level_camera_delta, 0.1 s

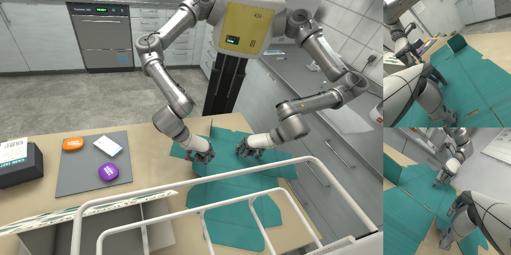R 107 640 440, 12 99 -9, 98 -14 -14, 21, tips 15 23 124, 18 73 123, 7 47 80, -11 43 72. L 323 669 510, 0 100 0, 100 0 -6, 46, tips 12 -8 133, 16 -93 134, 7 -47 81, -11 -43 71. Base. Camera 686, 9 72 69, 99 -12 0

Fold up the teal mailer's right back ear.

R525487495500499499486t503515496i500499500m500500500r499500500 L501515500501500501497t501494500i500494500m500501500r500500501 B500500500
